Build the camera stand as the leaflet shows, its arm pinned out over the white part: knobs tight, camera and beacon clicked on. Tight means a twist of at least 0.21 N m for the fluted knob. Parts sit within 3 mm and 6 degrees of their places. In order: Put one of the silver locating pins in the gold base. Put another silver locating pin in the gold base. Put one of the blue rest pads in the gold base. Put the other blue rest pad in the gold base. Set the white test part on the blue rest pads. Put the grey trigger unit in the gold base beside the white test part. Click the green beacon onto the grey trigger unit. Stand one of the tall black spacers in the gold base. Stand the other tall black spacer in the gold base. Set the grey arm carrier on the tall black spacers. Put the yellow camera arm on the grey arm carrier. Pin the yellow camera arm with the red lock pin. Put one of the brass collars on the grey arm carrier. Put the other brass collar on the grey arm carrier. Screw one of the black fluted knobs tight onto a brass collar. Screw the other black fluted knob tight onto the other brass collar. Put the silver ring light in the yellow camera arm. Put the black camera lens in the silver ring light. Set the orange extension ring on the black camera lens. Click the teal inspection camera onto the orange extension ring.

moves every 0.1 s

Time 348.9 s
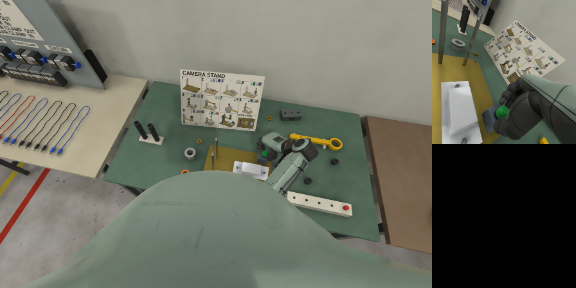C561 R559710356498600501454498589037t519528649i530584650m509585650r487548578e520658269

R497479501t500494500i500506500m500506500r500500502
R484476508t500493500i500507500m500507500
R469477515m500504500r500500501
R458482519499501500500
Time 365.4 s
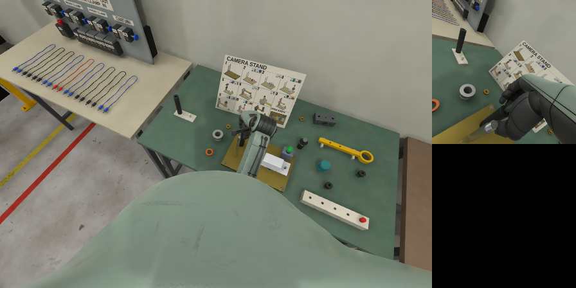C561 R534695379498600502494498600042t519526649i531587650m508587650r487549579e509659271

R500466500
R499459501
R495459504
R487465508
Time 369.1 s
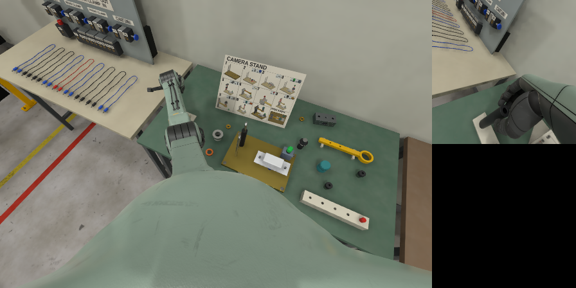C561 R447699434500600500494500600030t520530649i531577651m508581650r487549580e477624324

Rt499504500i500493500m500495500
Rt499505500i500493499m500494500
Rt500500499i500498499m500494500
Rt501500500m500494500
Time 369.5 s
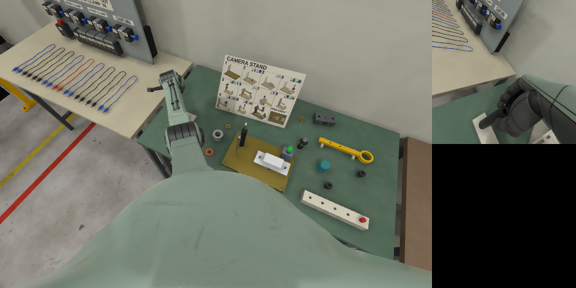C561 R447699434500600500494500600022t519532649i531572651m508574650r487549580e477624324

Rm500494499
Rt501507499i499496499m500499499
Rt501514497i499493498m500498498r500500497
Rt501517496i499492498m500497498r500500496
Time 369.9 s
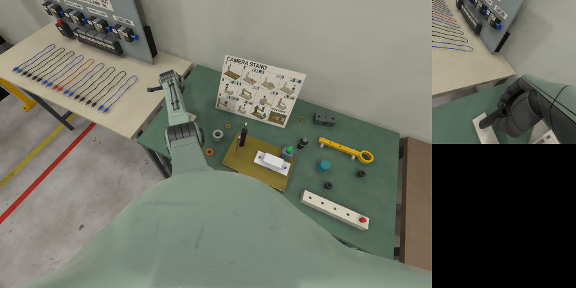C561 R447699434500600500494500600020t519532649i531572650m508572650r487549579e477624324

Rt501514497m500495498
Ri498491498m499494498r500500497
Rr500500497
Rr500500497
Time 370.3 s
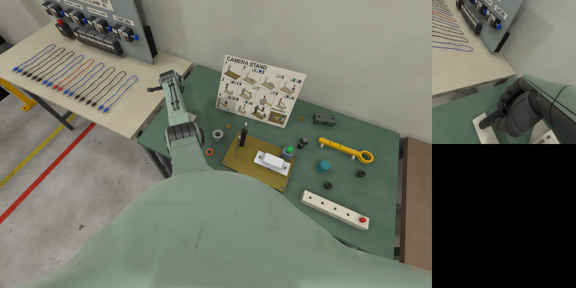C561 R447699434500600500494500600019t518533649i531571651m508572650r487549574e477624324

Rt502514497r500501497
Rr500501497
R500499499
R500492499r500501497
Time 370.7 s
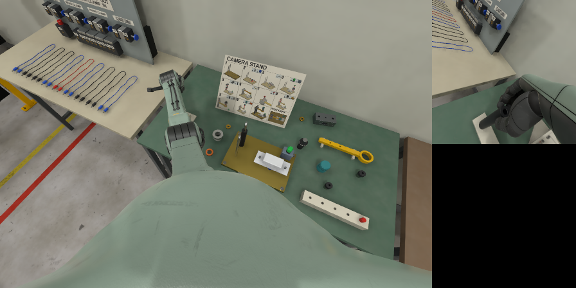C561 R447699434500600500494500600019t518533649i531571651m508572650r487550571e477624323

R500484500
R500478500
R500477498t502515496i498491497m500494497r500501499
R496476492499498500500t503516496
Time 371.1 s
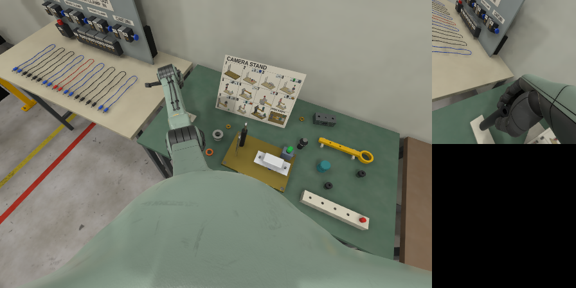C561 R447691434500600500494500600019t518533649i531571651m508572650r487551568e478627321

R491475485499496500500t503518495i498490496m500493497
R487475478500494500500t503519495i498489496
R485477474500493500500
R488483478499494500500
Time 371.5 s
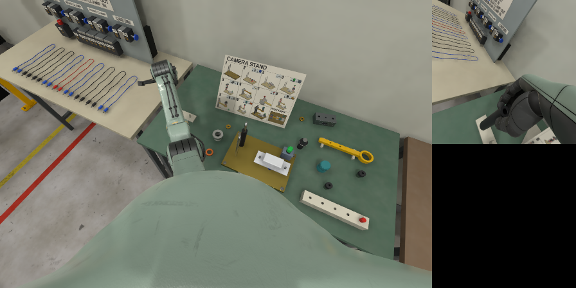C561 R442680425500600501486499599018t518534649i531571650m508572650r487551568e478634314

R492489485499496500500
R496495494
hold
hold
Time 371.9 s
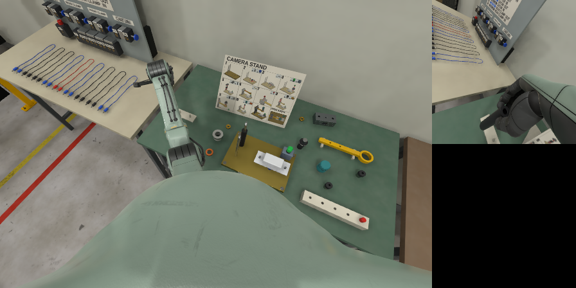C561 R440677421500600500482500598018t518534649i531571650m508572650r487551568e477636312

hold
R500499499
B499500496
B497500488
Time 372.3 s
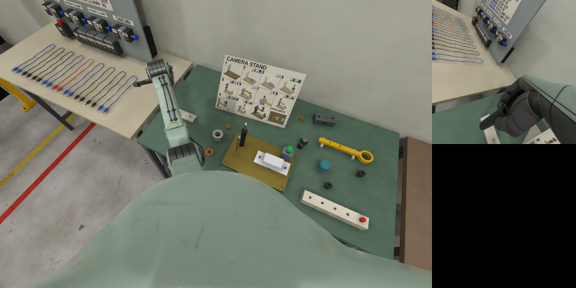C561 R440677421500600500482500598018t518534649i531571650m508572650r487551568e477635312

B494500479
R502499500 B492500471
B490500464
B488500457
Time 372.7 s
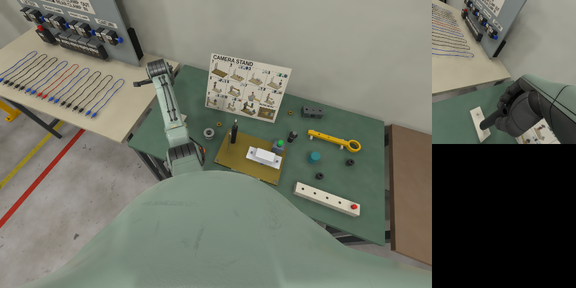C561 R440677421500600500482500598018t518534649i531571650m508572650r487551568e477635312

R501500499 B487501451
B485501446
R501499500 B484501442
B483501439
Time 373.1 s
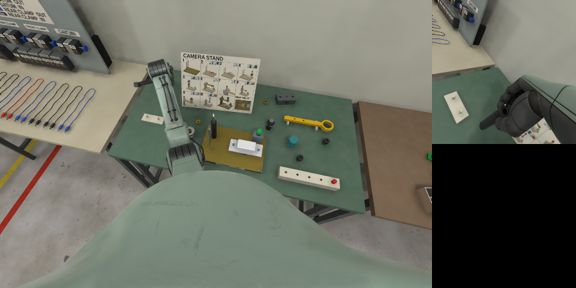C561 R440677421500600500482500598018t518534649i531571650m508572650r487551568e477635312

R501499500 B482501436
B481501435
B482501434
R500499499 B482501435
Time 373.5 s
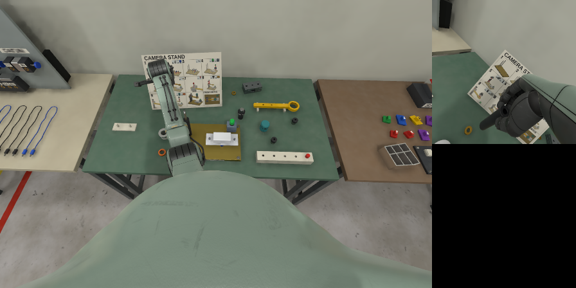C561 R440677422500600500482500598018t518534649i531571650m508572650r487551568e477635313

B483501437
B483501440
B484501444
B486501450
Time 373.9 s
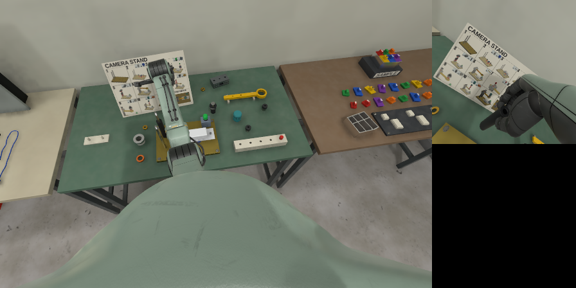C561 R441677421500600500482500598018t518534649i531571650m508572650r487551568e477635312

R499499500 B488501455
B489501461
R499500500 B491501469
B493500477
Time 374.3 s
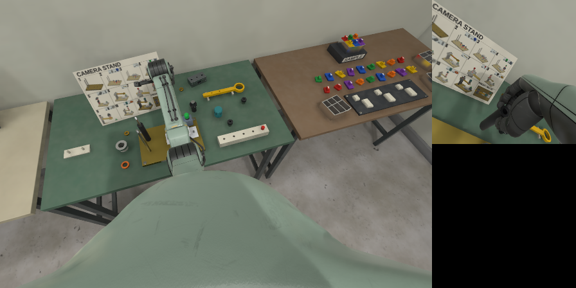C561 R440677421500600500482500598018t518534649i531571650m508572650r487551568e477635312

R498500500t504519495 B496500485
R497500500 B498500492
hold
hold
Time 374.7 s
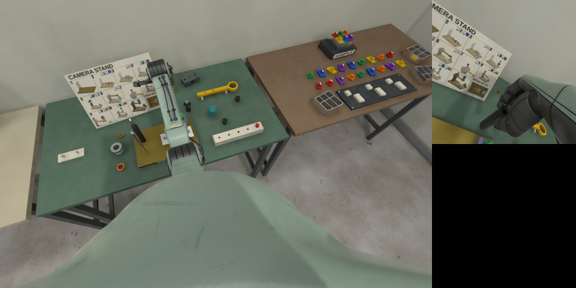C561 R440677421500600500482500598018t518534649i531571650m508572650r487551568e477635312

hold
hold
R496494492500498500500
R491488485500496500500
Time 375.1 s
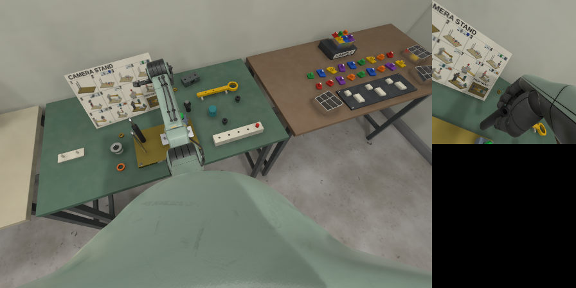C561 R439676420500600500481500598018t518534649i531571650m508572650r487551568e477636311

R485481477500494500500
R480475470500492499500
R479471466500490499500
R479470466499490500500
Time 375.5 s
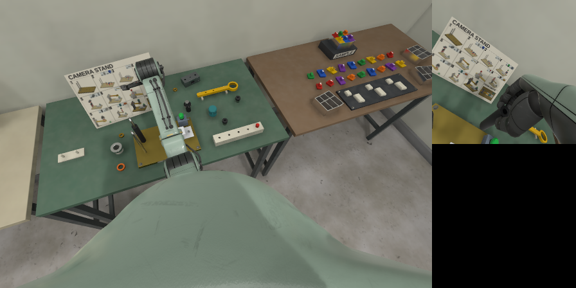C561 R431666408501600501470499595018t518534649i531571650m508572650r487551568e475640306

R479470466499490500500
R479471466499490500500
R479472465499490500500
R478473464498490500500
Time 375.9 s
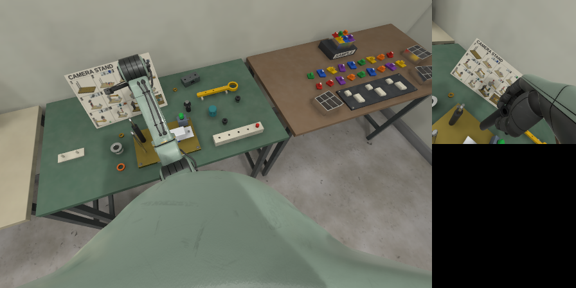C561 R422653393500600502456499590018t518534649i531571650m508572650r487551568e472642302

R477475463498490500500
R477478462499490500500
R478482462499490500500
R480486464499490500500
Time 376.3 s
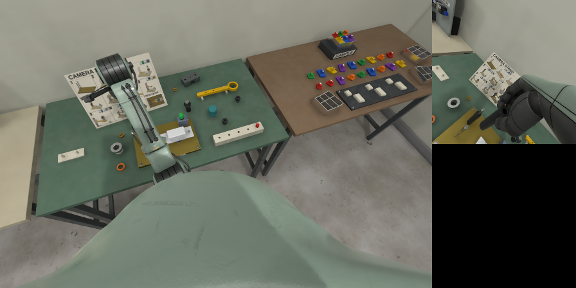C561 R412644376500600501443499582018t518534649i531571650m508572650r487551568e468643298

R484493472499493500500
R490500482499495500500
R496502492
hold
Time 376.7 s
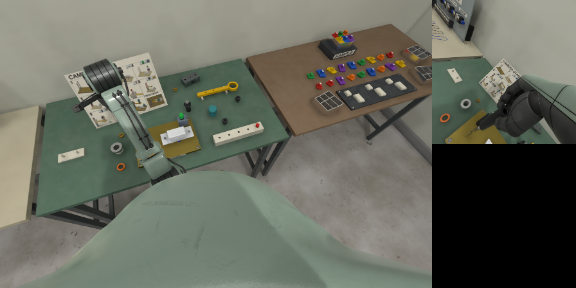C561 R408642368500600501437499577018t518534649i531571650m508572650r487551568e466644295

R500499501499500500500
hold
hold
R500500499
hold
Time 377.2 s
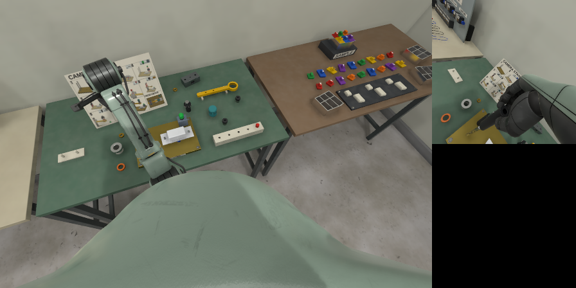C561 R407642368500600500437500577018t518534649i531571650m508572650r487551568e466644296

hold
hold
R500501500
R501503500
R502505500500500501500
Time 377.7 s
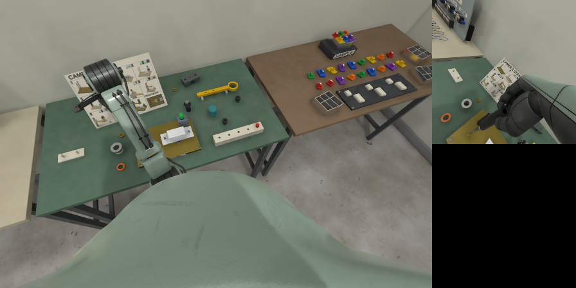C561 R408643368500600500437500577018t518534649i531571650m508572650r487551568e466644295

R502505500
R502505500500500501500
R501505500500500501500
R501505500500500501500
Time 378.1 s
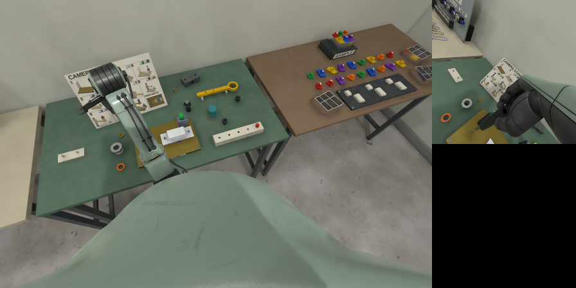C561 R408646368498600500437499578018t518534649i531571650m508572650r487551568e468645294

R500505500
R500505500
R500505500
R500505500
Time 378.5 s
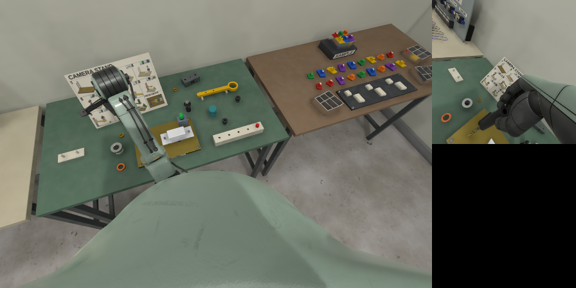C561 R408648368498600500437499578018t518534649i531571650m508572650r487551568e469646293

R500505499
R500506499
R501506500
R501505500
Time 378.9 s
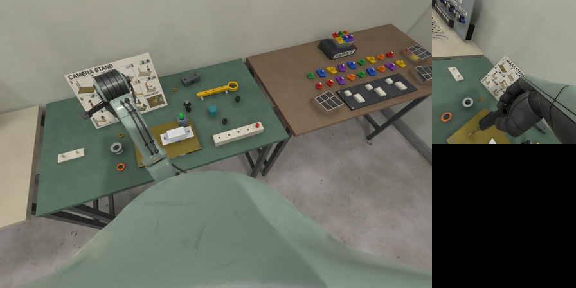C561 R408651368498600500437499578018t518534649i531571650m508572650r487551568e470647292

R500505500
R500505500
R500504500
hold
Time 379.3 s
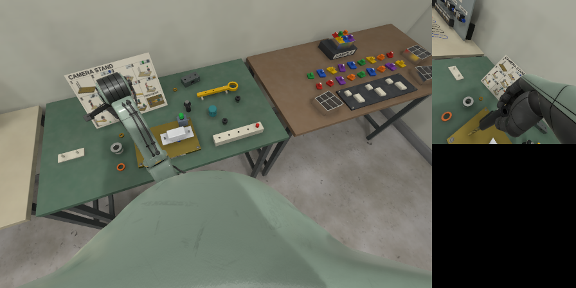C561 R408653368498600500437499578018t518534649i531571650m508572650r487551568e470648291

hold
hold
R500509500
R500521500
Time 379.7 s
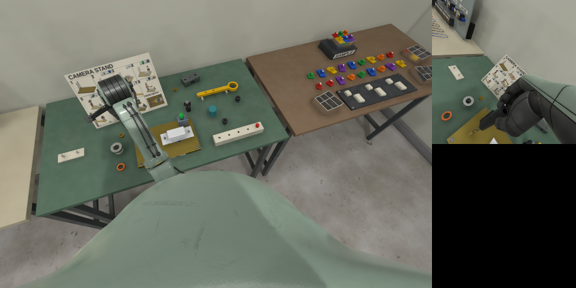C561 R408656368498600500437499578018t518534649i531571650m508572650r487551568e471648290

R500531500
R500537500
R501539500
R501539500
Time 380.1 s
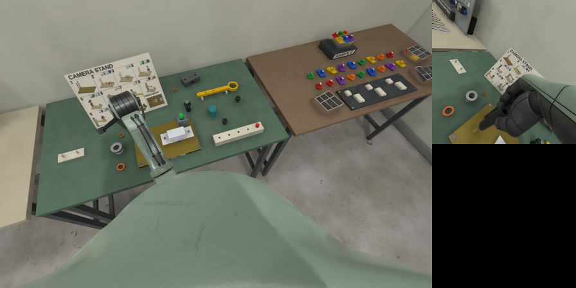C561 R408672368498600499437499577018t518534649i531571650m508572650r487551568e475652284

R500539500
R500540500
R500539500
R501538500
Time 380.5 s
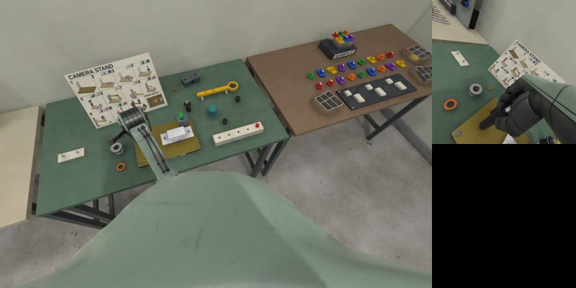C561 R408690368498600499437499578018t519534649i531571650m508571650r487551568e478655279

R500530500
R500520500
R501510500
hold
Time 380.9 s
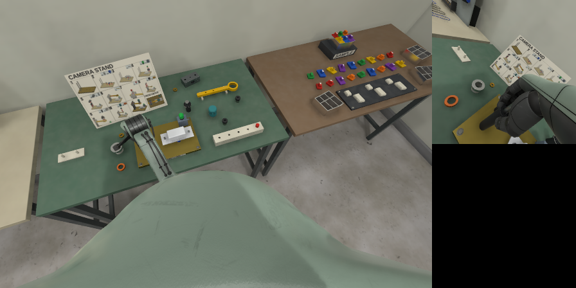C561 R408697368498600500437499578018t519534649i531571650m508571650r487551568e479656278

R500502500
R500502500
Rt503515496i498491497m500496498
Rt501505499i499497499m500499500
R500501500t500499500i500501500m500501500
hold
Rt500499500i500501500m500501500
Ri500501500m500501500
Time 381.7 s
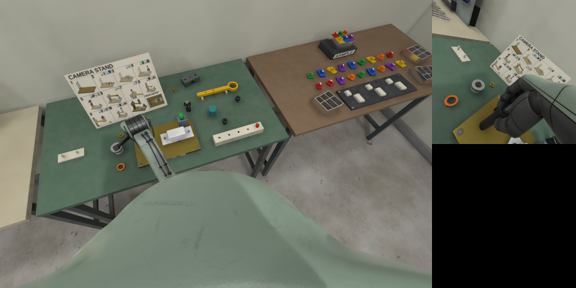C561 R408697368498600500437499578022t519531649i531573651m508573650r487551568e479656277

Rt500498500i500503500m500503500
Rt500494500i500508500m500509500r500499503
Rt501492499i500512499m500511500r500498507
Rm500509500r500497508
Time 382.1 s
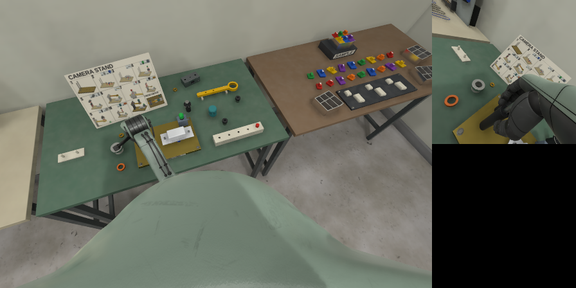C561 R408697368498600500437499578039t519525648i531583650m508583650r487549573e479656277

Rt501499500r500499507
R500498500r500500505
R500491500t500498500i499504500m500504500r500500503
R500483500t500494500i499507500m500507500
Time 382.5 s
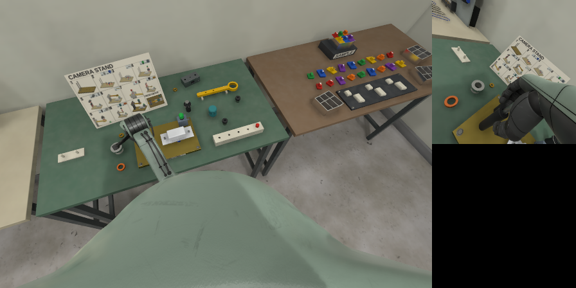C561 R408695368498600500437499578045t520523648i531588650m508588650r487549579e479656277

R500473500t500491500i500510500m500510500
R500467500t500490500i500510500m500511500
R500464500t500489500i500511500m500512500
R500464501t500489500i500511500m500512500
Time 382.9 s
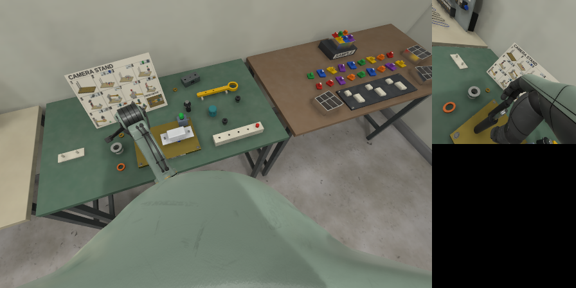C561 R408680368498600500437498578072t519511649i531601650m508602650r487548579e477654280

R498467508
R496474514500499499500m500503500
R495485517
R496495515499499500500
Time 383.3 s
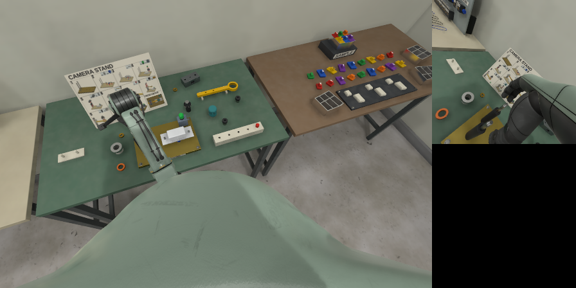C561 R407671374499600500436499577083t519505649i531607650m508607650r487548579e473650287

R499500508500499500500
R500500502
hold
R500499499500500500500
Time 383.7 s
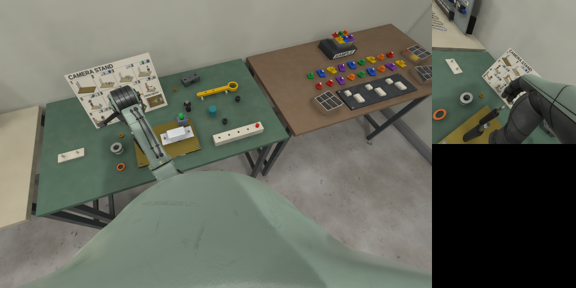C561 R406671375499600500435499576083t519505649i531607650m508607650r487548579e472649289

R500500500
hold
B504500498
B512500495
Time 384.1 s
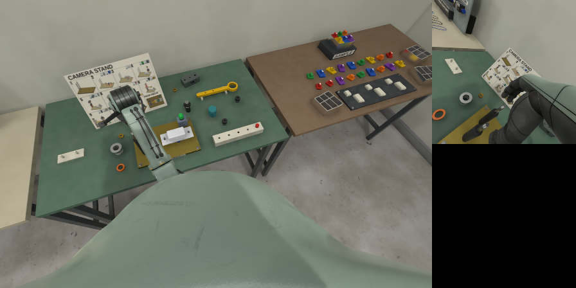C561 R406671375499600500435499576083t519505649i531607650m508607650r487548579e472649289

B522500491
B530500488
B537499485
B544499482
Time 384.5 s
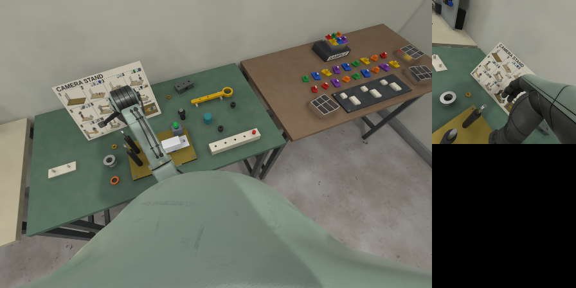C561 R406671375499600500436499576083t519505649i531607650m508607650r487548579e472649286

B550499481
B554499479
R501501502 B557499477
R501501502 B560499476
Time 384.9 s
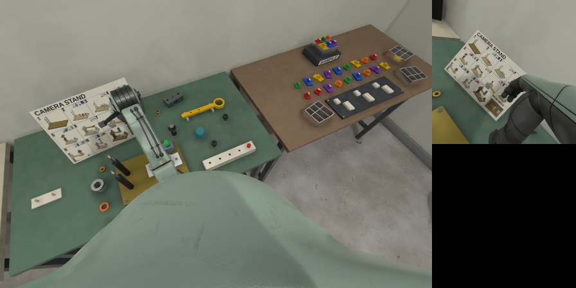C561 R407671375499600500436499576083t519505649i531607650m508607650r487548579e472649286

B561498475
B560498475
B558499478
B555499480
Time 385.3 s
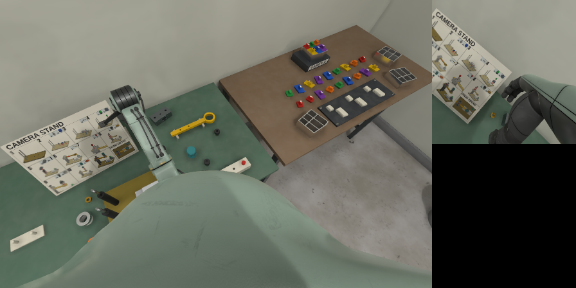C561 R406671375499600500435499576083t519505649i531607650m508607650r487548579e472649285

B551499479
B546499481
R500499499 B539499485
R500499498 B531499488
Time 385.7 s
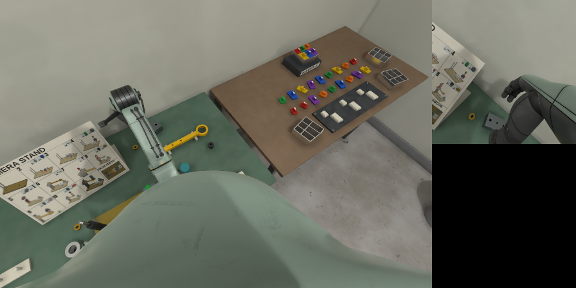C561 R406671375499600500435499576083t519505649i531607650m508607650r487548579e472649286

B523500491
B515500495
B507500497
hold
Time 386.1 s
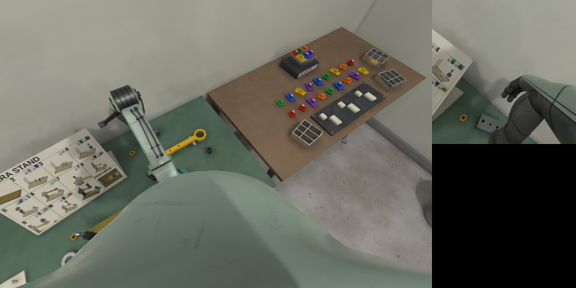C561 R406671375499600500435499576083t519505649i531607650m508607650r487548579e473649288

hold
hold
hold
hold
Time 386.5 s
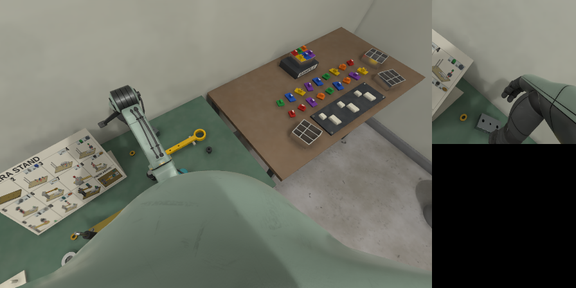C561 R406671375499600500435499576083t519505649i531607650m508607650r487548579e472649289

R498508508500499500500
R497517514500497500500
R499531514500495500500
R502544513500495500500
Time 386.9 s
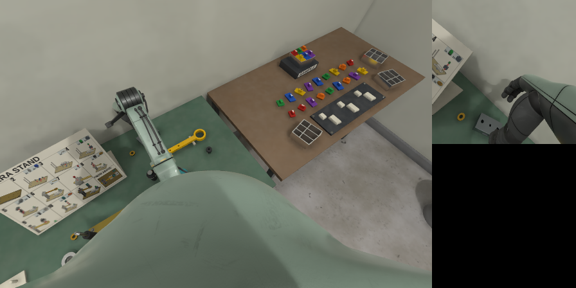C561 R406681380499600499431500573083t519505649i531607650m508607650r487548579e473648291

R504551513500495500500
R505552513501494500500
R504550514501494500500
R503547514501496500500
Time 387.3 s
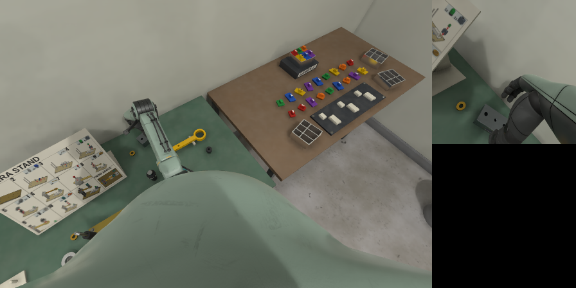C561 R407704386500600499426501567083t519505649i531607650m508607650r487548579e474647294

R501536510501497500500
R501524504
R500511501
hold
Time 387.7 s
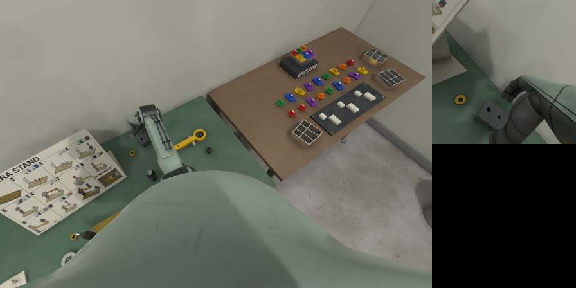C561 R407713388500600499424501565083t519505649i531607650m508607650r487548579e473646297

hold
hold
hold
hold
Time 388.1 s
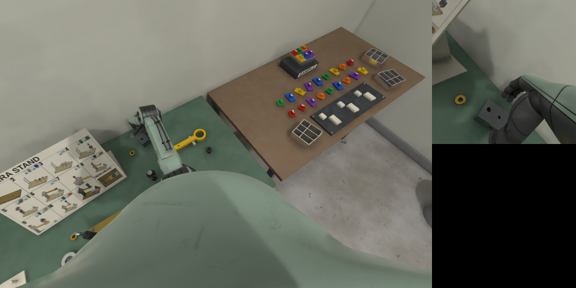C561 R407713388500600500424500565083t519505649i531607650m508607650r487548579e473646296

hold
R501506504t500503500i500497500m500498500
R502512508t500506500i500494500m500495500
R503518509500501500500t500506500i500494500m500495500
